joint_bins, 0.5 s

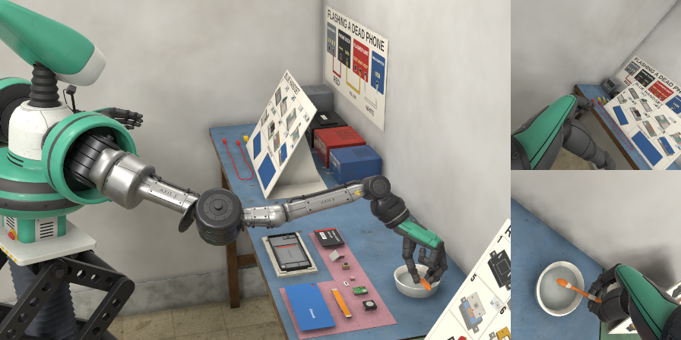R joints 55 60 -19 49 25 -68 20, 509 -747 61, -22 -21 -95, 66 -75 1, 7, tips 15 35 124, 23 56 125, 6 58 125, -10 43 56, -22 42 51. L joints -26 35 37 132 84 -36 48, 452 310 160, 50 -82 -27, -85 -52 1, 96, tips 15 12 123, 21 -106 124, 4 -106 125, -13 -107 122, -28 -104 102. Torso joints 203. Base. Camera -486 -1371 842, 59 69 -42, 75 -67 -4

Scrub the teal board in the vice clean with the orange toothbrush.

129 125 127 127 126 128 130 0 128 128 128 128 128 128 128 128 128 128 128 128 128 128 128 128 128 128 128 128 128 128 255 128 128 128 128 128 128 128 128 128 128 128 128 128 128 128 128 128 128 128
